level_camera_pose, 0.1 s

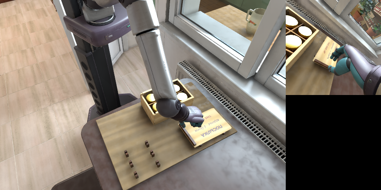R 166 700 430, 2 100 -1, 91 -2 41, 24, tips 15 27 124, 23 66 125, 6 65 125, -10 40 66, -21 39 59. Base. Camera 817, -3 76 65, 100 4 0
R542675357502600499591498541024t500500500i500500500m500500500r500500500l500500500 B500500500

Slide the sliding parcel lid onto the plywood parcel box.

R543684356500600500590500544012t500505499i500498499m500498499r500500498l500500499
